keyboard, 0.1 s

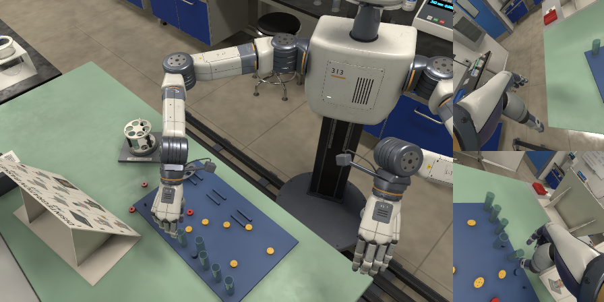R -185 894 536, -1 100 -5, -20 -5 -98, 21, tips 15 21 125, 15 72 125, 7 44 74, -10 40 66, -22 39 59. L 265 778 407, 0 100 0, 36 0 93, 96, tips 15 12 123, 21 -106 124, 4 -106 125, -13 -107 122, -28 -104 102. Base. Camera 1008, -4 74 67, 100 6 0

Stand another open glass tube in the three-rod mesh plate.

R> d1 f7 x1
